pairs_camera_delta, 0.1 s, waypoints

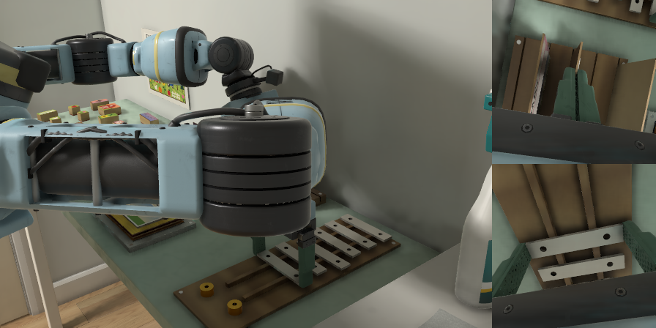R 55 154 834, 5 92 40, -59 -29 75, 103. L 44 -12 1012, 35 94 -2, -81 29 -51, 1. Base. Camera 1278, -5 -92 -39

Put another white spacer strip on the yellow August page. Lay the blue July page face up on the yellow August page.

R: position x=-5 y=-15 z=-5 grip=-5 | L: position x=+0 y=-3 z=-1 rotation rx=-0.2 ry=-0.3 rz=+0.3 grip=+1 | base forward=+0 left=+0 turn_left=+0.0
